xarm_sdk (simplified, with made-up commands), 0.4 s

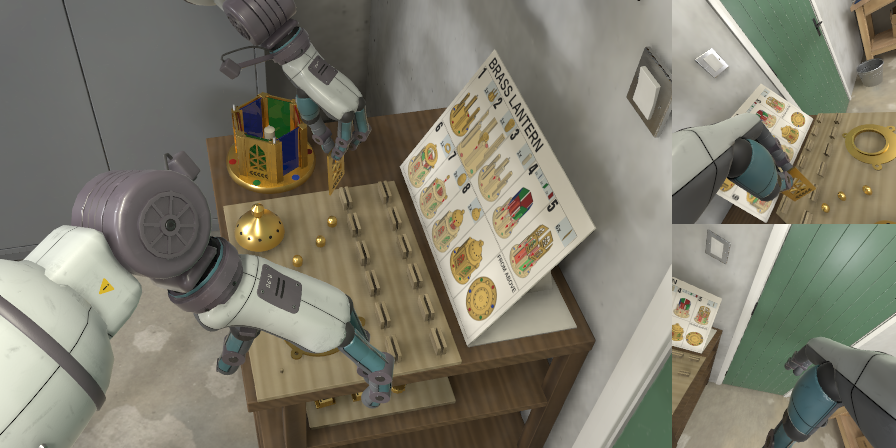R 492 -488 429, 0 -1 -100, 90 -44 0, 119, tips 21 -14 152, 30 130 154, 6 130 155. L 700 12 219, 10 0 -99, -69 72 -7, 0, tips 22 -48 153, 30 -65 155, 6 -66 154. Base. Camera 382 -878 1109, 22 62 -75, 95 -32 2
right.set_servo_cartesian([491.5, -488.0, 428.6, 180.0, 0.3, 63.8])
right.set_gripper_position(850)
right.move_thumb(21.3, -13.6, 151.9)
right.move_index(29.9, 129.6, 153.6)
right.move_middle(5.8, 130.3, 154.5)
left.set_servo_cartesian([699.9, 11.8, 219.0, -176.1, 4.3, -135.6])
left.set_gripper_position(0)
left.move_thumb(21.6, -47.8, 152.8)
left.move_index(29.6, -65.3, 154.7)
left.move_middle(5.6, -65.7, 154.1)
base.move(0.0, 0.0, 0.0)

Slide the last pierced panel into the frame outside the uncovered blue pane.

right.set_servo_cartesian([491.5, -487.9, 428.3, 180.0, 0.5, 63.7])
right.move_thumb(21.2, -13.5, 151.9)
right.move_middle(5.7, 130.2, 154.5)
left.set_servo_cartesian([674.2, 103.7, 235.6, -176.0, 5.3, -148.1])
left.move_thumb(23.7, -69.2, 144.5)
left.move_index(29.0, -51.0, 148.8)
left.move_middle(6.8, -58.5, 150.7)
base.move(0.0, -0.1, 0.0)
